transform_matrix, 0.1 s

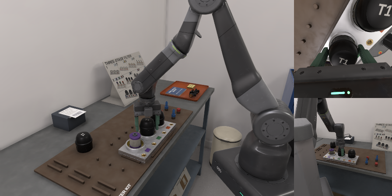R 372 -331 68, 0 0 -100, -99 15 0, 77. Base. Camera 615 435 543, -28 -88 -38, -95 30 0
matrix: -0.147 -0.989 -0.001 0.372 -0.989 0.147 -0.003 -0.331 0.003 0.001 -1.000 0.068; gripper: 0.077
base: 0.000 0.000 0.000

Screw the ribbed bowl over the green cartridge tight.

matrix: -0.148 -0.989 -0.002 0.371 -0.989 0.148 0.000 -0.332 0.000 0.002 -1.000 0.068; gripper: 0.058
